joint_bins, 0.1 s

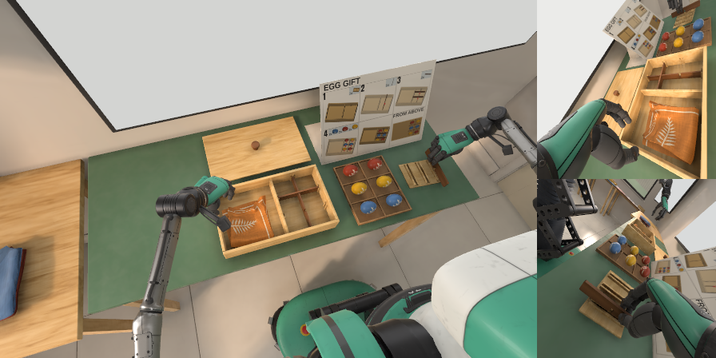R joints 60 58 -57 47 118 -89 -107, 488 -436 42, 1 10 -99, 3 99 10, 0, tips 16 39 123, 23 53 125, 7 52 125, -10 40 61, -21 40 55. L joints 56 83 -50 105 102 -57 -28, 482 338 172, 0 0 -100, -72 70 1, 42, tips 15 -18 124, 24 -75 125, 7 -75 125, -10 -40 66, -21 -39 60. Torso joints 254. Base. Camera 157 303 909, 44 -14 -89, -28 -96 1

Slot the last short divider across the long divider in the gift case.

130 132 130 135 128 126 134 0 128 128 128 128 128 128 128 128 128 128 128 128 128 128 128 128 128 128 128 128 128 128 112 128 128 128 128 128 128 128 128 128 128 128 128 128 128 128 128 128 128 128
